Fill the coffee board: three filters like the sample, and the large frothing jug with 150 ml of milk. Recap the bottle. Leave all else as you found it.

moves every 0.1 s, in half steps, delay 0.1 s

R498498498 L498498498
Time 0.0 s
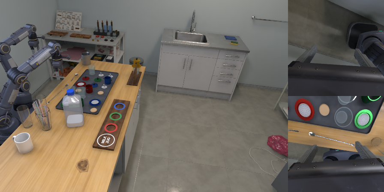C535 R354708601500600500512500401110e307681548 L269710697500600500512500401110e242669626

R498496498 L498496498
R498490498e500490500 L498490498e500490500
R498480498e498478498 L498480498e500480500
R498468498e498466498 L498468498e500468500
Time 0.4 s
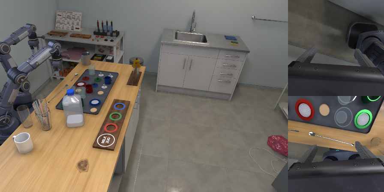C535 R354706601500600500512500401110e307681548 L269709697500600500512500401110e242668626

R496460498e500460498 L496460498e500460500
R496450498e500456500 L496450498e500456500
R498444498e501458506 L498444498e500456502
R498444498e499458508 L498444498e500456502
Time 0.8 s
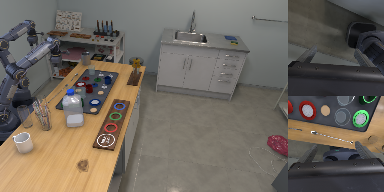C535 R354697601500600500512500401110e307673548 L269700697500600500512500401110e242661626

R498452498e500458504 L498450498e500456500
R498454498e500456500 L498454498e500456500
R498456498e502456498 L498456498e500456500
R498454498e500456500 L498456498e500456500
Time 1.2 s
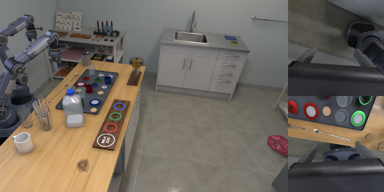C535 R354687601500600500512500401110e307664549 L269689697500600500512500401110e242652626

R498454498e498456502 L496454498e500456500
R498452498e498454502 L496452498e500456500
R498456498e502454496 L498454498e500454498
R498456498e502456496 L498456498e500456498
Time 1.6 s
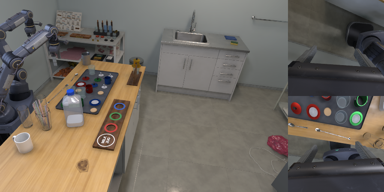C535 R354678601500600500512500401110e306655550 L269680697500600500512500401110e242642626

R498452498e500454500 L498452498e500456500
R498450498e498454502 L496450498e500454500
R498452498e500454500 L498452498e500454500
R498454498e502454498 L498454498e500454498
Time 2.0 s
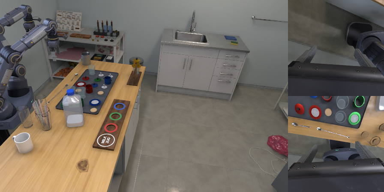C535 R354668601500600500512500401110e307645549 L269670697500600500512500401110e242633626

R498454496e498454500 L498454496e500456500
R497454496e500454498 L498454496e500454498
R496454498e500456498 L496456498e500456500
R498454498e500456500 L496454498e500456500
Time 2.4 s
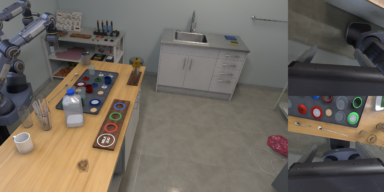C535 R354659601500600500512500401110e307636549 L269661697500600500512500401110e242623626

R498454498e500456500 L498454498e500456500
R498454498e500456498 L498454498e500456500
R498458498e500454496 L498458498e500456500
R498466498e497452492 L496464498e498456498
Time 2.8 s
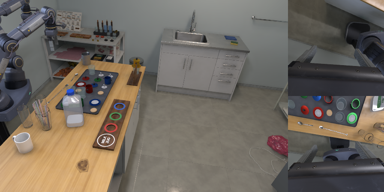C535 R354650601500600500512500401110e307627549 L269652697500600500512500401110e242614626

R496476498e497462492 L496474498e498466496
R497484496e498480496 L498484498e500482498
hold
hold
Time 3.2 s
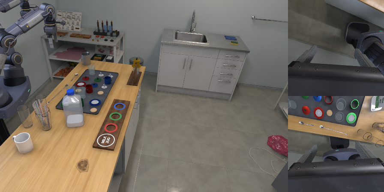C535 R354646601500600500512500401110e307619548 L269648697500600500512500401110e242607626

hold
hold
R507494493499506494500 L508494497501500494500
R520492486498514486500 L523490497502502486500
R531488477496522479500 L540486499503504478500
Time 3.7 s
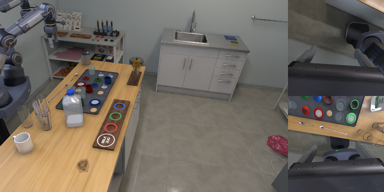C535 R355645601501600499510499401110e306619548 L270648697501600500512500401110e242607626

R540484472495526475500 L555482498504504470500
R542482471495528473500 L561480499502504466500
R544482471495530473500 L564478500502504464500
R542482473495530473500 L564478500502506466500
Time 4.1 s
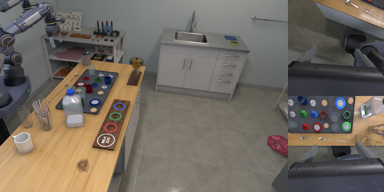C535 R363643596517598494492496400110e304618547 L281645697520598501509500400110e240607626

R544482471493530471500 L564476500502506464500
R542482471493528471500 L564476500502504464500e496500500
R542482471493528473500 L561476499504504466500
R542482469495528473500 L547480497503504472500
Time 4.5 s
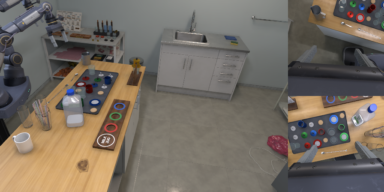C535 R371640592532594486473495404110e302617548 L293641698541591501505499400110e239607627

R540482470495528473500 L530486498502502482500
R531484474495524477500 L514492498501500490500
R522488481496518481500
R512492487497510490500
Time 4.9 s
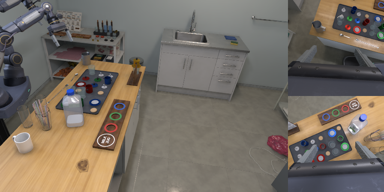C535 R380636586545585474452499412110e302617551 L302638698556583502504500400110e238608627

R503494492
hold
hold
hold
hold
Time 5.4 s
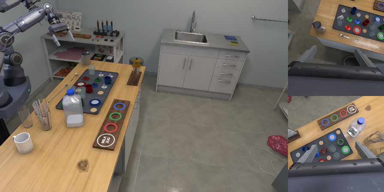C535 R382636584548583471448500414110e302618552 L302638698556583502504500400110e238608627

R497498496 L497498496
R495498495
L497496496
hold
L497498496
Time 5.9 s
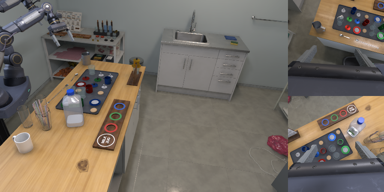C535 R382635584548583471448500414110e302617551 L302638698556583502504500400110e238608627

hold
hold
B500503498
B499508496
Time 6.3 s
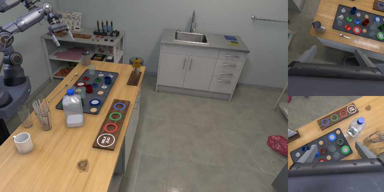C535 R382635584548583471448500414110e302617551 L302638697556583502503500400110e238608627

B498514494
B497518492
B497522490
B497526488
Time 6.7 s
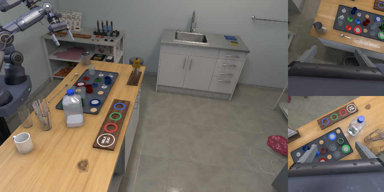C535 R381635587547583470447500415110e300617555 L303638702556583501502500400110e237608632

R498498498 B496530486
B496535484
B495539482
B495544480
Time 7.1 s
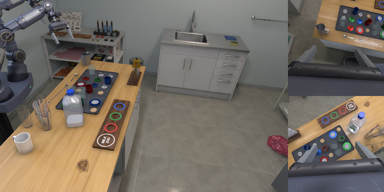C535 R378635594546583468443500418110e296617565 L305637712556583499497501400110e237608644

B494548478
B494551477
B494553476
B494556474
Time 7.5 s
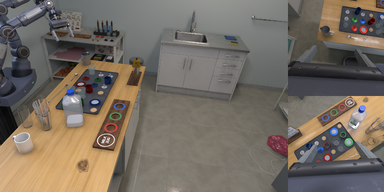C535 R374635606544583465438500421110e291617581 L309638728556583495491500400110e236608663

B493562471
B493564470
B493567470
B493569469
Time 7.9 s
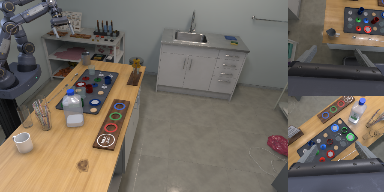C535 R371635619541583462432500427110e286617601 L316638747555583491483500401110e238608688

B492571468
B492573466
B492576465
B492575465
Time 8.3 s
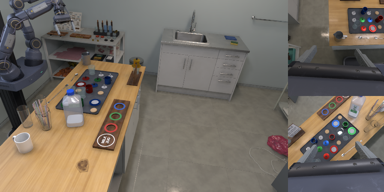C535 R368635637537583458425500434110e282617626 L326637769554583486474500404110e243608717

B492577465
B492579464
B492578464
B491580463
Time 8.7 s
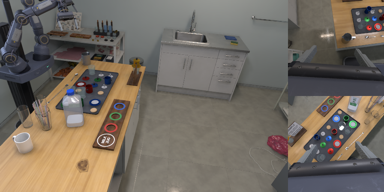C535 R368635656533583454419500441110e281617653 L339638791552583480464500407110e251608748

B491579463
B492578464
B492579464
B492579464
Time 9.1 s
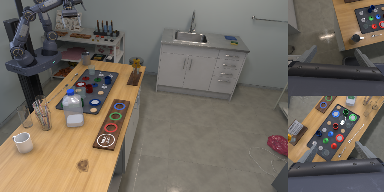C535 R368635674528583451413500450110e282617681 L354637812550583475454500411110e262608778

B492577465
B492575466
B492574466
B492572467
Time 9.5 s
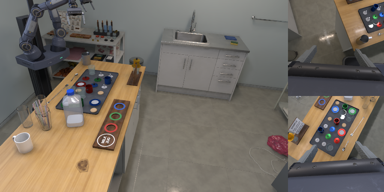C535 R372635693523583449409500459110e287617709 L371638832547583470446500416110e276608807

B492570468
B493567469
B493566469
B493563471
